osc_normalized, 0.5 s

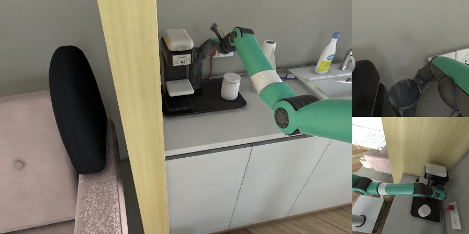R 178 -891 183, 61 -30 -73, -44 -90 0, 55, tips 21 18 153, 30 93 154, 5 94 154. Camera 534 54 656, -20 -75 -63, -96 27 -1

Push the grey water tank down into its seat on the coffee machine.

[0.011, -0.004, -0.031, 0.000, 0.000, 0.000, 0.32, 0.000, 0.000, 0.000, 0.000, 0.000, 0.000, 0.000, 0.000, 0.000]
